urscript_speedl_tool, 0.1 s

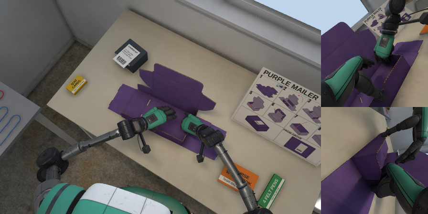R 128 1177 363, 19 88 44, -92 0 39, 0, tips 13 35 124, 22 47 125, 5 48 123, -12 48 121, -28 87 110. L 5 1112 349, 27 95 17, -80 32 -51, 96, tips 14 10 124, 21 -102 125, 4 -101 125, -12 -103 122, -28 -100 105. Base. Camera 1197, -1 93 36, 100 1 0

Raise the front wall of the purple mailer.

speedl(in_tool([0.001, -0.002, -0.009, 0.09, -0.54, 0.09]), a=5) # right
rq_move(255) # right
set_thumb([0.000, 0.000, 0.000]) # right
set_index([0.000, 0.000, 0.000]) # right
set_middle([0.000, 0.000, 0.000]) # right
set_ring([0.000, 0.000, 0.000]) # right
set_little([0.000, 0.000, 0.000]) # right
speedl(in_tool([0.000, 0.000, 0.000, 0.00, 0.00, 0.00]), a=5) # left
rq_move(39) # left
set_thumb([0.000, 0.000, 0.000]) # left
set_index([0.000, 0.000, 0.000]) # left
set_middle([0.000, 0.000, 0.000]) # left
set_ring([0.000, 0.000, 0.000]) # left
set_little([0.000, 0.000, 0.000]) # left
set_base([0.000, 0.000, 0.00])
